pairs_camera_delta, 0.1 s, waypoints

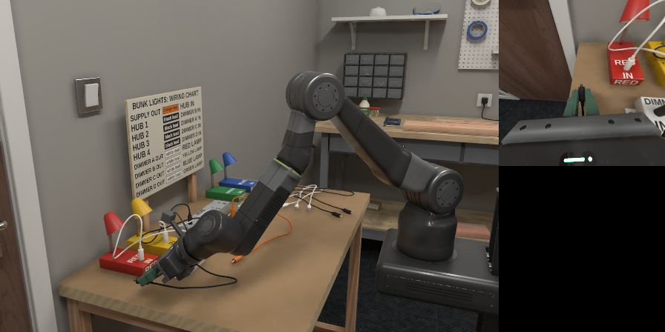R -239 259 1011, -77 54 35, 25 -26 93, 12. Base. Camera 567, -1 -96 -27

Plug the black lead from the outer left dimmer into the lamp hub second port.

position x=+2 y=-38 z=+4 rotation rx=-1.4 ry=+7.9 rz=-2.6 grip=-12 | base forward=+0 left=+0 turn_left=+0.0
